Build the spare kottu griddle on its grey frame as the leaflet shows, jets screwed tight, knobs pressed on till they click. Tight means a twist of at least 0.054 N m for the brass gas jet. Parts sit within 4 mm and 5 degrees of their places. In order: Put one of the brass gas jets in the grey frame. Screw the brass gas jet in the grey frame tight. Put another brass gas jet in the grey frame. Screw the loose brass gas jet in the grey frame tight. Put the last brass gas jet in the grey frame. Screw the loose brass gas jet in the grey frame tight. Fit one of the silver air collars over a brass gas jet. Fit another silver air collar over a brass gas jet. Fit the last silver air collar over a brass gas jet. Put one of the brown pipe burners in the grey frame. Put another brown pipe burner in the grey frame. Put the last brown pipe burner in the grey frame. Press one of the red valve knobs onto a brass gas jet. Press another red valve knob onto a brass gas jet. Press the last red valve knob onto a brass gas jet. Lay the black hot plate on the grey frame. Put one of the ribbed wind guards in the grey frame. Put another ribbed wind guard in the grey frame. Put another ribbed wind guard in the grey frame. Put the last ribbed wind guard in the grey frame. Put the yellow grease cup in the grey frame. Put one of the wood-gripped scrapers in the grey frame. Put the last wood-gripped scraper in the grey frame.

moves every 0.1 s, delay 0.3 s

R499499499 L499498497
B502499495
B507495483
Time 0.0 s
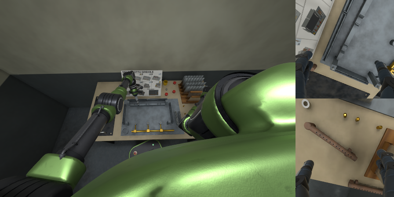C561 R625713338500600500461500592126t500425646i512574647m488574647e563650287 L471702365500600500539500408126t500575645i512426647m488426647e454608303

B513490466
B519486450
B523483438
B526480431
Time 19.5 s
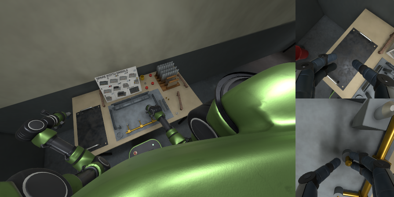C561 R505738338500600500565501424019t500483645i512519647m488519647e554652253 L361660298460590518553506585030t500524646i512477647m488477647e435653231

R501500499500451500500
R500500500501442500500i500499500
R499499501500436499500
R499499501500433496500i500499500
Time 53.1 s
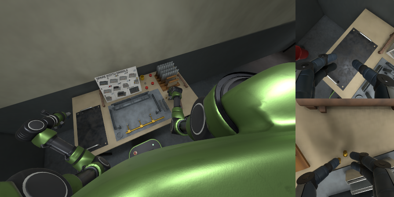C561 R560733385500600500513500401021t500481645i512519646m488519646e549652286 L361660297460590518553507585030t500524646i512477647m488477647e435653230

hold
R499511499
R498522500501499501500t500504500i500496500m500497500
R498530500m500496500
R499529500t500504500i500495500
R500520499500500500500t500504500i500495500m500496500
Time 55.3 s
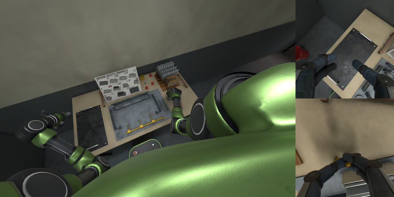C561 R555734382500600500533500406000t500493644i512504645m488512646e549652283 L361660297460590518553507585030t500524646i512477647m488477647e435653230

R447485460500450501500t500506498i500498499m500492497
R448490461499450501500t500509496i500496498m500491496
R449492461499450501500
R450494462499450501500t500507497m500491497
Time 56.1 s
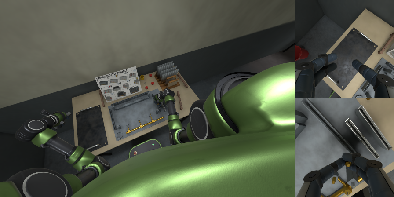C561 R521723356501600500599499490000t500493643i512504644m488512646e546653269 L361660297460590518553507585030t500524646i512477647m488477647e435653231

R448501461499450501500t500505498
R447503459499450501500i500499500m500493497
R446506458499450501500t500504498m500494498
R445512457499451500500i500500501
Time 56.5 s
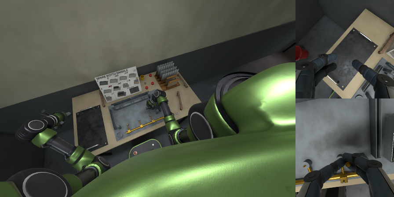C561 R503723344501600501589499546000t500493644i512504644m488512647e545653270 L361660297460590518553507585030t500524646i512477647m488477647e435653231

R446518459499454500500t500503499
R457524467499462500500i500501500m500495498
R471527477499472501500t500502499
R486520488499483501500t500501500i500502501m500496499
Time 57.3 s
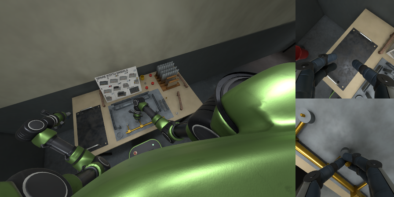C561 R478733324500600500526500597000t500492644i512505645m488512647e537652279 L361660297460590518553506585030t500524646i512477647m488477647e436653231

Ri500502501m500497499
R501502499t500500501
R501504498501500500500i500503501
R502506498m500498499
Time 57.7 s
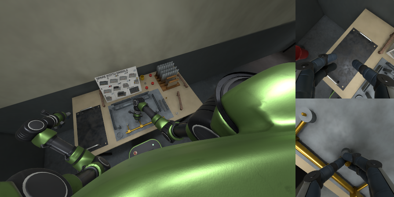C561 R477734324500600500525500597000t500491645i512505645m488512647e536652279 L361660297460590518553506585030t500524646i512477647m488477647e436653231

R502507498i500502501m500497499
R501507499
R501507500
R501507500
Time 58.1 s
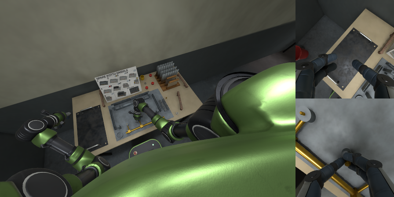C561 R478735323500600500525500597001t500491646i512505645m488513647e537652279 L361660297460590518553506585030t500524646i512477647m488477647e436653231

R502507499t500501499
R501499499
hold
hold
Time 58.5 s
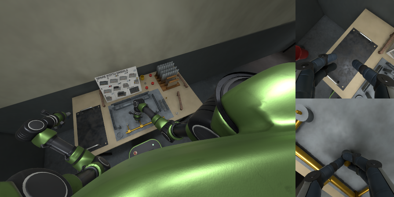C561 R478738324500600500525500597000t500491646i512505645m488511647e536652280 L361660297460590518553506585030t500524646i512477647m488477647e436653231

hold
hold
hold
R502499500500520500500
R501499501500539500500
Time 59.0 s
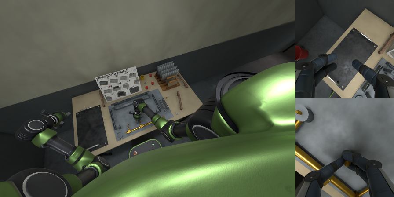C561 R477737323500600500525500597001t500491645i512505646m488512647e536652279 L361660297460590518553506585030t500524646i512477647m488477647e436653230

R501499501500554500500
R500499502500558500500
R501499502500560501500
R501499502500560501500
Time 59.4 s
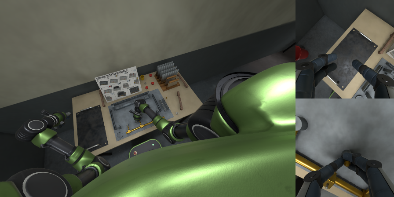C561 R477737324501600500556499583001t500490645i512505646m488511647e540653276 L361660297460590518553506585030t500524646i512477647m488477647e436653230

R501499502501560501500
R501499502501560500500
R502499502501558500500
R502499502501555501500m500499500
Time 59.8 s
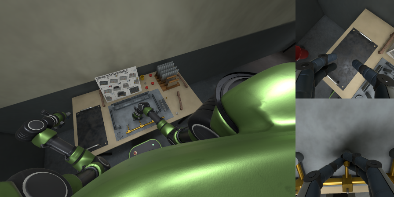C561 R477737325501600499596499528001t500490646i512505646m488511647e547653268 L361660297460590518553506585030t500524646i512477647m488477647e436653231

R501499501501541501500t500501500i500501500
Rt500500499i500499500m500501500
R500499500501509501500t500498500i500501500m500502500
Rt500497500i500503500m500503500
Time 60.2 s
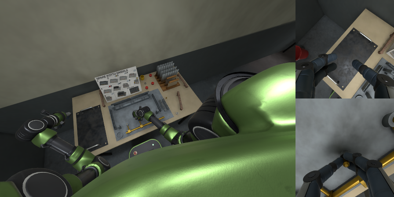C561 R477737326501600499594499465002t500489646i512506646m488511647e552653263 L361660298460590518553506585030t500524646i512477647m488477647e436653231

R501499500t500496500i500504500m500504500
Rt500495500i500509500m500506499
Rm500504499
Rm500501500
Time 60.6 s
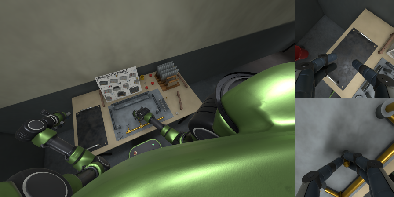C561 R477737326500600500591500458008t500486646i512508646m488514647e552653262 L361660298460590518553507585030t500524646i512477647m488477647e435653231

Rm500499500
R501500499500499500500
R501500499500486500500
R501500498500470500500
R500499499500454500500
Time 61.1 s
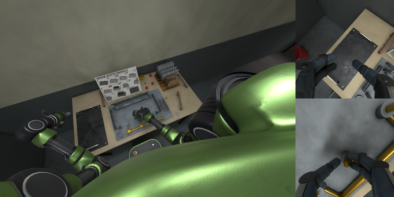C561 R477737326500600500591500458016t500483646i512516646m488517647e552653262 L361660298460590518553506585030t500524646i512477647m488477647e435653231

R499499499500444497500
R498498499502437492500
R498499498505434485500
R498499497510433482500
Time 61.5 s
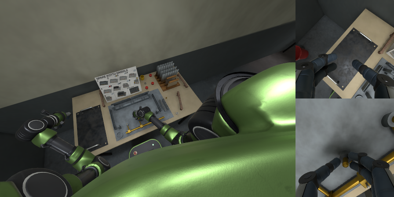C561 R477737325501600500600499492016t500483646i512516646m488517647e549653265 L361660298460590518553506585030t500524646i512477647m488477647e435653231

R499499496512433484500
R500499496511433489500
R501498497507433495500
R502499497503433498500
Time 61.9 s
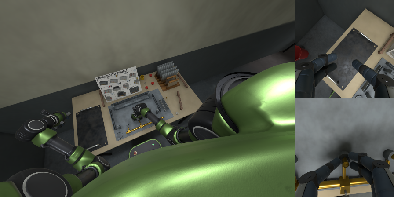C561 R477737325513598514576481563016t500483646i512516646m488517647e542653272 L361660297460590518553507585030t500524646i512477647m488477647e436653230

R503499497501432499500
R503500497500433499500
R504500497500433500500
R504500497500433500500
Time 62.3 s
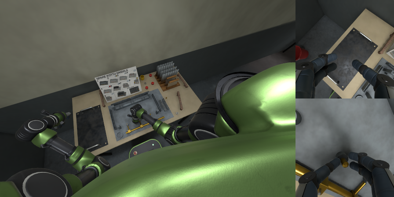C561 R477737325499595530498470595017t500482646i512516646m488517647e541653272 L361660298460590518553506585030t500524646i512477647m488477647e436653231

R505499498500433500500
R505499499500433498500
R505499500499433495500
R503500500499432490500
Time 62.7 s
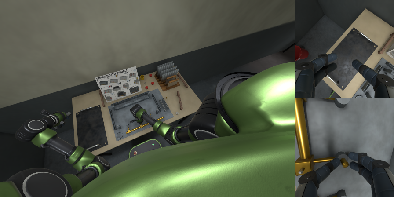C561 R477737324480595522438470572017t500482646i512516646m488517647e542653271 L361660297460590518553506585030t500524646i512477647m488477647e436653231

R502500500500432483500
R501499500503433479500
R501498500506433480500
R501499500507433486500
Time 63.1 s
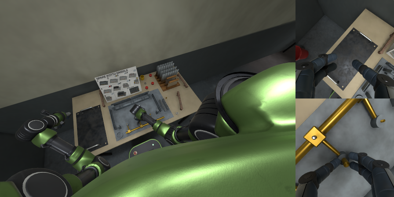C561 R478737324476597502403476505017t500482646i512516646m488517647e539653273 L361660298460590518553506585030t500524646i512477647m488477647e435653231

R502499501506433493500
R503499501504440497500t500506500i500496501m500495500
R504499501502459499500
Ri500496500m500495500
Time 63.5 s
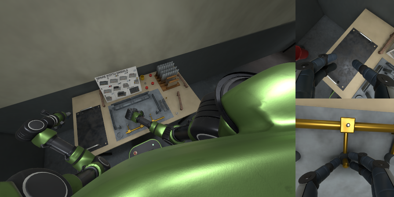C561 R479737324498600498426497432017t500482646i512516646m488517647e540653271 L361660297460590518553506585030t500524646i512477647m488477647e436653231

Rt500503499i500498499m500498499
R500500499500506501500t500507496i500495497m500494497
R500500498500527501500t500508496i500494498m500492497
R499500498499548502500t500506498i500496499m500494498
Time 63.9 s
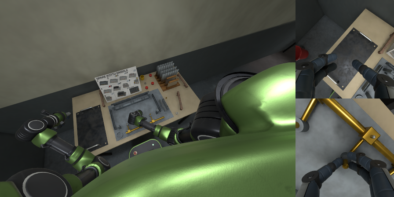C561 R479737325501600500464500407008t500488646i512512647m488514647e544653269 L361660298460590518553506585030t500524646i512477647m488477647e435653231

R499499498497562504500t500504498m500494498
R499499498494566508500t500506497i500499499m500492497
R500499498492567515500t500508496i500497498m500490496
R500499499493568520500t500509496i500496498m500489496
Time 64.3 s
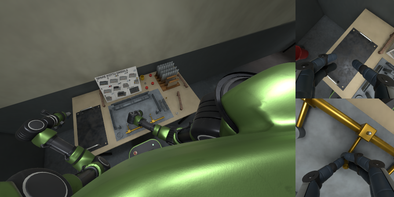C561 R479737324499600499435499424003t500490644i512507645m488513647e539653272 L361660298460590518553507585030t500524646i512477647m488477647e435653231

R500499499497568520500t500510495i500496498m500488495
R498499499500568515500t500511495i500496499m500486495
R497499500502568508500i500497499m500486494
R496498501501569503500t500511495i500497499m500485493
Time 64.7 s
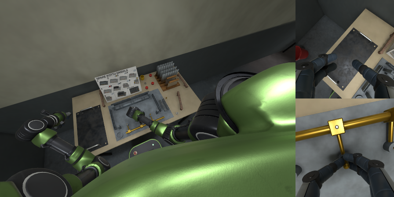C561 R479737323480598499402480492001t500491644i512504643m488513647e540653273 L361660298460590518553506585030t500524646i512477647m488477647e436653231

R496498502500569501500m500484493
R496498503499568501500
R497498504500568501500
R498498505500568501500
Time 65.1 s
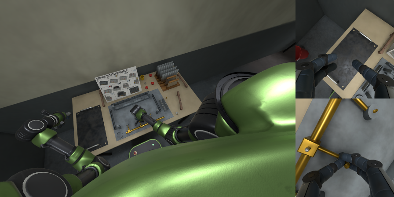C561 R477737323478596520428470563000t500492643i512502642m488513647e541653272 L361660298460590518553506585030t500524646i512477647m488477647e435653231

R500498505500569500500t500512495m500486494
R501498505498569501500
R502499506495569503500
R504499506492568507500
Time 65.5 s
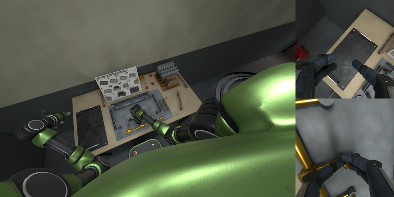C561 R476737324498595530494470595000t500491644i512501642m488512646e541653273 L361660298460590518553506585030t500524646i512477647m488477647e436653231

R506499506488568513500
R508499505487568517500
R509499503491568518500
R508499501495566514500t500514494
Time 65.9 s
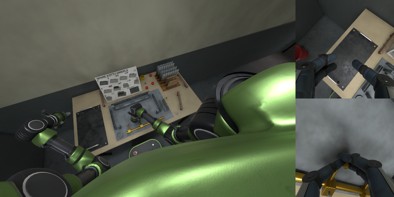C561 R477737326515597517566477572000t500490644i512501642m488512646e542653273 L362660298460590518553506585030t500524646i512477647m488477647e436653231

R508499499499563509500
R507499498500558504500t500513494m500489496
R505499498501543502500t500506498m500495498
R503499498501524501500t500500499i500501500m500501500
